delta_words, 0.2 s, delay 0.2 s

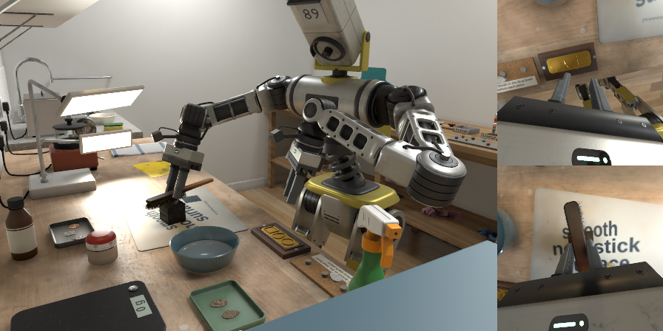R -198 364 972, -26 93 -27, -72 -1 69, 24. L 100 336 880, -29 96 -2, -7 0 100, 37. Base. Camera 1324, 0 29 96, 100 0 0

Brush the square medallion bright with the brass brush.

R right 37 up 3 away 39 tipaway 0 close 24 L right 0 B500500500
